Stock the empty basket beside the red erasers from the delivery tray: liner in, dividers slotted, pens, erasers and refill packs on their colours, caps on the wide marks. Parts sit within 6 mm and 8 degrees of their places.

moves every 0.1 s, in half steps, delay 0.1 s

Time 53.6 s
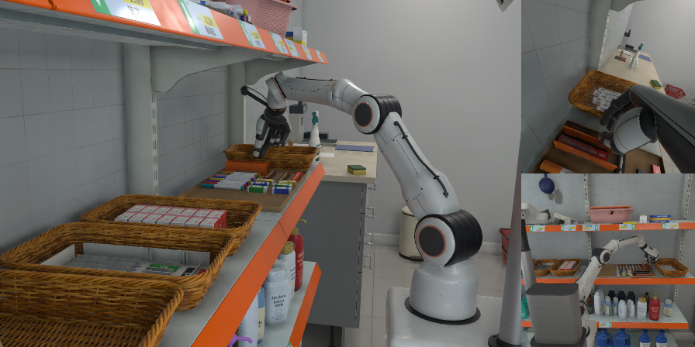C511 R499574703467594509526500597011t521550677i534583678m509582678r486557594l470555584e575527579

R485484484502496501500
R481488482500496500500
R484500485500496500500
R488508491
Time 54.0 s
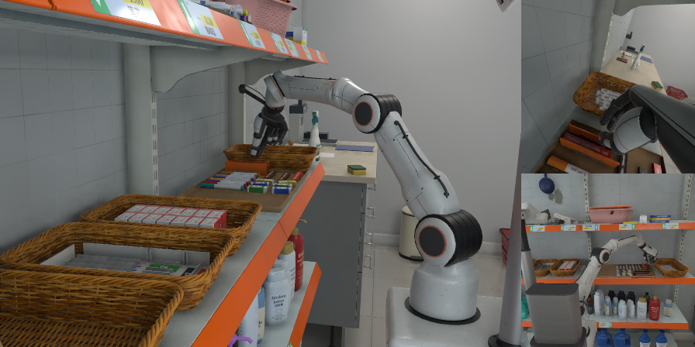C511 R496572700467594509524500597011t521550677i534583678m509582678r486557594l470555584e574527578

R494504493499498502500
R498500495
hold
hold
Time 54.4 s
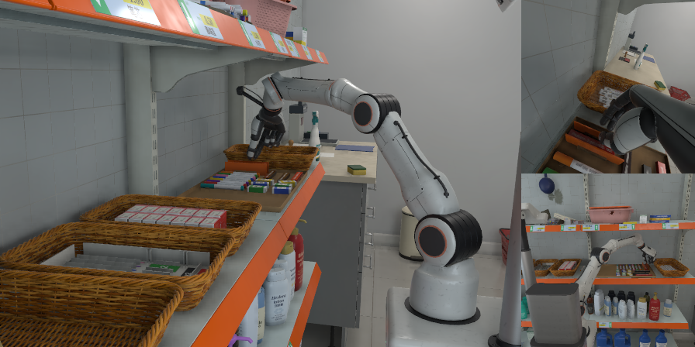C511 R494574699466594508523500597011t521550677i534583678m509582678r486557594l470555584e574527578

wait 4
R503496497
hold
hold
hold
R501498498
R496502499
R494504498
R493506497
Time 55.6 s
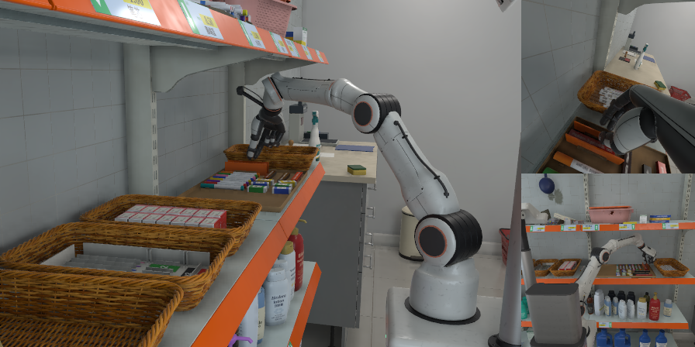C511 R493574699466594508523500597011t521550677i534583678m509582678r486557594l470555584e574527578

R494506498
R496508499
R500506500
R501506498
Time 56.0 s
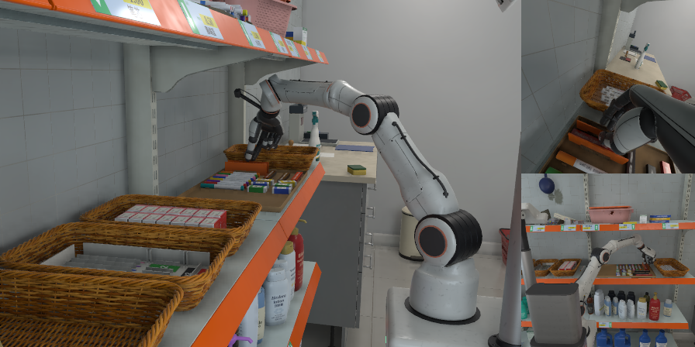C511 R492576699466594508523500597011t521550677i534583678m509582678r486557594l470555584e573528578

R501508498
R501510496
R503510497
R503508497
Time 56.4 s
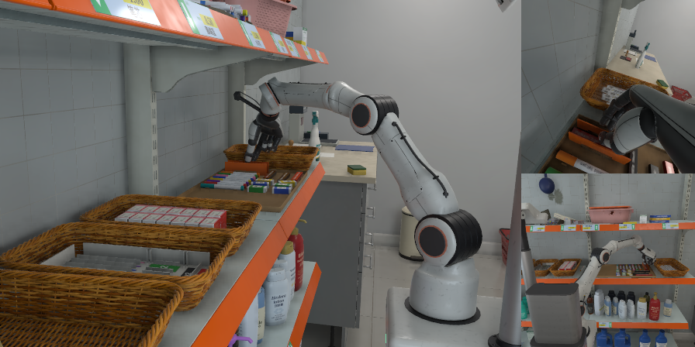C511 R492579699466594508523500597011t521550677i534583678m509582678r486557594l470555584e573528578

R503506499
R501508498
R501510498
R501508496
